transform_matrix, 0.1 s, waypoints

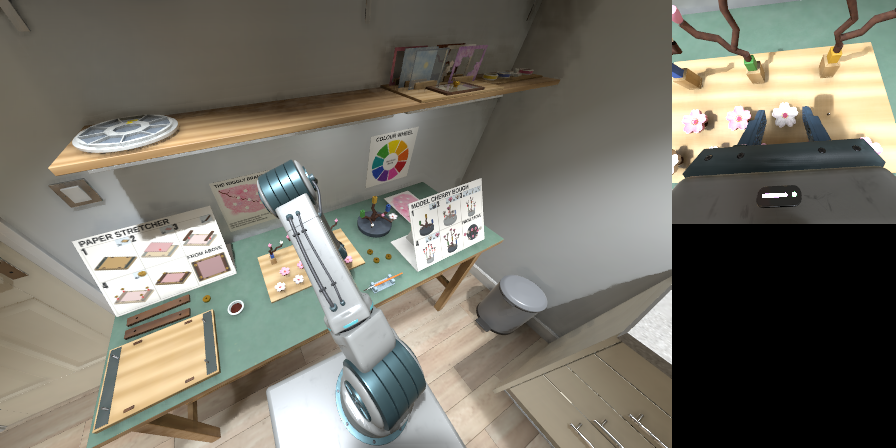R 573 -59 58, 66 4 -75, 5 -100 -1, 52. Camera -1 116 811, 66 -29 -69, -41 -91 0
matrix: 0.753 0.050 0.656 0.573 0.033 -0.999 0.039 -0.059 0.657 -0.008 -0.754 0.058; gripper: 0.052

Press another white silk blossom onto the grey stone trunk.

matrix: 0.754 0.045 0.655 0.580 0.028 -0.999 0.037 -0.059 0.656 -0.009 -0.755 0.049
